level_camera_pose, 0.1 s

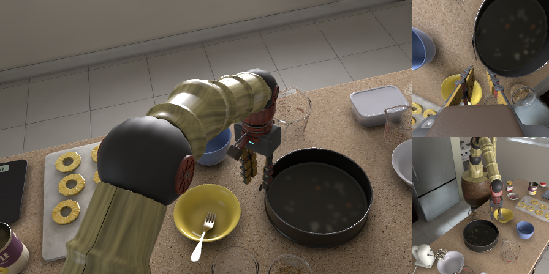R 34 886 656, -1 100 -2, 79 -1 -61, 32. Camera 1013, -8 74 67, 99 10 0
R509721414499600498579499439032

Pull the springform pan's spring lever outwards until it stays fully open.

R509723415500600499580499440032
